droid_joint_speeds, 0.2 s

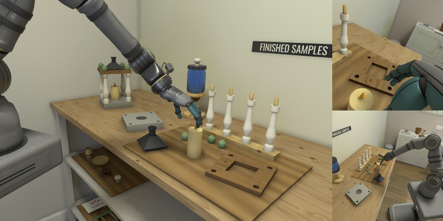R joints 56 26 21 111 100 -39 -32, 402 -365 959, 39 -18 -90, -41 -91 0, 66, tips 13 0 105, 18 78 105, 4 78 105. Torso joints 578. Base. Camera -247 -583 1199, 87 39 -30, 42 -91 2

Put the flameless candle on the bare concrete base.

[-0.01, 0.00, 0.00, 0.00, 0.00, -0.01, 0.00, 0.18, 0.000, 0.000, 0.000, 0.000, 0.000, 0.000, 0.000, 0.000, 0.000, 0.000, 0.000, 0.000, 0.00]
